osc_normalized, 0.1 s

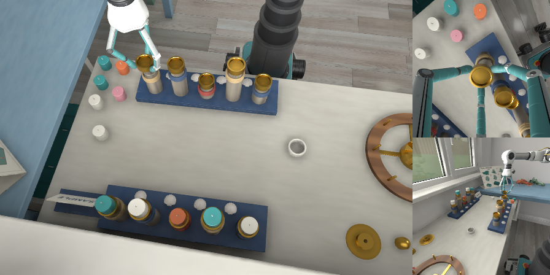R 370 -369 158, 1 0 -100, -45 89 -1, 40, tips 0 -26 199, 22 13 198, -23 13 199. Base. Camera 812 -128 779, -38 -8 -92, -14 99 -3

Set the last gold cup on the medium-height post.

[-0.003, 0.000, -0.025, 0.000, 0.000, 0.000, 0.71, 0.000, 0.000, 0.000, 0.000, 0.000, 0.000, 0.000, 0.000, 0.000, 0.000, 0.000, 0.000]
